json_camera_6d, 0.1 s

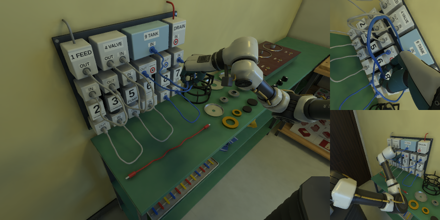R 85 -105 678, -19 43 88, -92 -38 -1, 2, tips 15 35 124, 16 59 125, 7 45 63, -10 42 56, -22 42 51. Base. Camera 1481, 1 -74 -67
{"arm": {"position": [0.085, -0.105, 0.678], "rotation": [-0.329, 0.817, -0.474, -0.924, -0.381, -0.014], "gripper": 0.002, "thumb": [0.015, 0.035, 0.124], "index": [0.016, 0.059, 0.125], "middle": [0.007, 0.045, 0.063], "ring": [-0.010, 0.042, 0.056], "little": [-0.022, 0.042, 0.051]}, "base": [0.000, 0.000, 0.000]}

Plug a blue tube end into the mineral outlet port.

{"arm": {"position": [0.068, -0.153, 0.679], "rotation": [-0.073, 0.939, -0.337, -0.974, -0.140, -0.179], "gripper": 0.000, "thumb": [0.018, 0.058, 0.115], "index": [0.020, 0.037, 0.115], "middle": [0.007, 0.044, 0.064], "ring": [-0.010, 0.042, 0.056], "little": [-0.021, 0.041, 0.052]}, "base": [0.000, 0.000, 0.000]}
